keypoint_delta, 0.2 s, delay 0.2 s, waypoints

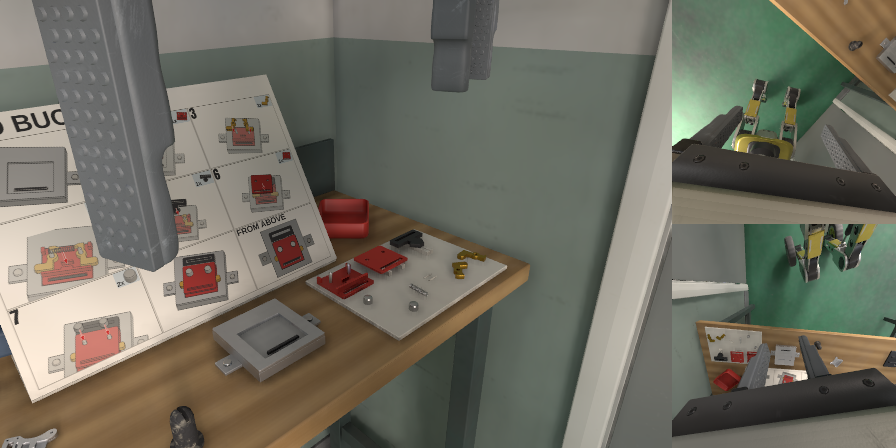R 79 40 316, 0 100 0, -49 0 -87, 41. L -80 49 58, 0 100 0, 45 0 89, 110. Camera 369, -1 42 91, 100 3 0

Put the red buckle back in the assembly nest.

R485527555507500474495500526 L500500500
